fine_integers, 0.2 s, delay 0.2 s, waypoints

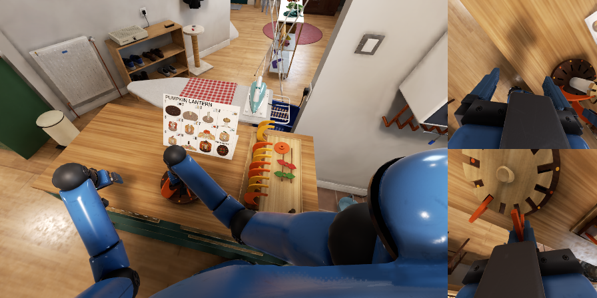R 491 27 1004, 0 0 -100, 15 -99 0, 10. L 536 313 1089, 37 8 -93, 21 -98 0, 94. Base. Camera 101 -21 1740, 58 -18 -80, -30 -95 0
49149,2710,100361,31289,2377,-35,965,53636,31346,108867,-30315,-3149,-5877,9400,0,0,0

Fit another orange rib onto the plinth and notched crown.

49141,2620,99628,31302,2233,-81,12,53645,31299,108876,-30285,-3138,-5715,9400,30,-11,-4
